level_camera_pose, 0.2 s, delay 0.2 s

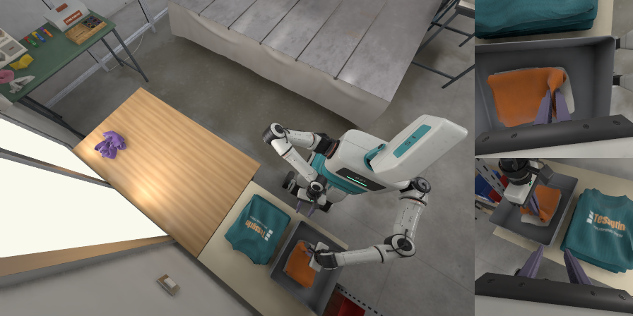R 336 1046 65, -4 90 -44, -93 12 34, 52. L 379 1173 -147, 0 100 0, 51 0 86, 9. Base. Camera 1241, -3 94 35, 100 3 0
R584761266496590456407512534052 L595793213500600500551500586009 B500500500

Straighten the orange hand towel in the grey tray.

L593783210501600500551500586005
